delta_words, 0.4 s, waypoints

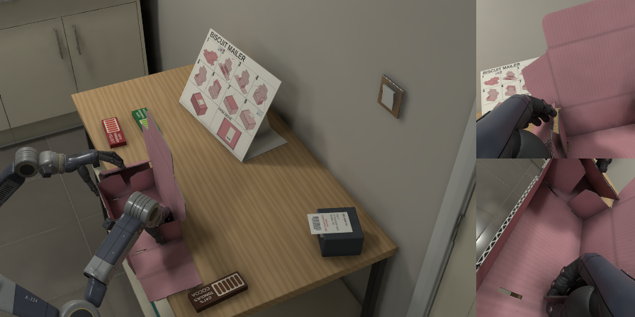R -225 1256 1112, 24 97 -8, -17 13 98, 6, tips 13 40 124, 20 53 121, 4 70 123, -12 73 122, -28 74 109. L -387 1182 1288, 66 75 -10, -67 52 -53, 93, tips 15 9 124, 21 -99 126, 4 -99 125, -13 -100 122, -28 -99 105. Base. Camera 2092, 0 65 76, 100 0 0

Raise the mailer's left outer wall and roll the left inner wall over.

R right 2 down 16 near 3 tipnear 1 tipleft 1 close 6t502505499i500493497m500501501l500500500 L right 8 down 1 away 5 tipnear 3 cw 2 tipleft 2 close 5t500495501i500500500m500500500r500500500l500500500 B500500500
